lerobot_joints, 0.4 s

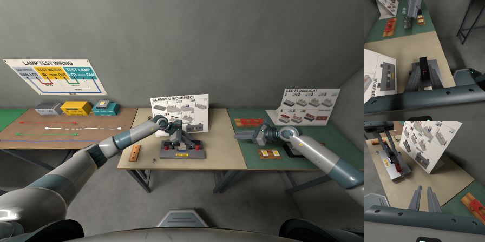R joints 9 60 -21 107 -98 49 -34, 573 -349 166, 45 55 -70, 77 -64 -1, 20. L joints 44 24 -64 94 -104 58 -41, 555 -70 122, -3 -70 -71, -100 3 0, 28. Torso joints 930. Base. Head 0 48. Camera 135 -2 793, 67 0 -75, 0 -100 0
{"right_j1.pos": 9.1, "right_j2.pos": 60.4, "right_j3.pos": -21.1, "right_j4.pos": 107.0, "right_j5.pos": -97.5, "right_j6.pos": 49.1, "right_j7.pos": -33.8, "right_grip.pos": 15, "left_j1.pos": 43.8, "left_j2.pos": 23.9, "left_j3.pos": -64.2, "left_j4.pos": 93.7, "left_j5.pos": -103.9, "left_j6.pos": 58.4, "left_j7.pos": -40.6, "left_grip.pos": 22, "t1.pos": 930.0, "forward.pos": 0.0, "left.pos": 0.0, "turn_left.pos": 0.0, "pan.pos": -0.1, "tilt.pos": 48.0}

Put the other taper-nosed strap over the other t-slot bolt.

{"right_j1.pos": 9.0, "right_j2.pos": 60.4, "right_j3.pos": -21.1, "right_j4.pos": 107.0, "right_j5.pos": -97.5, "right_j6.pos": 49.1, "right_j7.pos": -33.8, "right_grip.pos": 15, "left_j1.pos": 43.1, "left_j2.pos": 23.7, "left_j3.pos": -64.3, "left_j4.pos": 92.5, "left_j5.pos": -103.8, "left_j6.pos": 57.6, "left_j7.pos": -42.0, "left_grip.pos": 0, "t1.pos": 930.1, "forward.pos": -0.2, "left.pos": 0.0, "turn_left.pos": 0.0, "pan.pos": -0.2, "tilt.pos": 48.0}
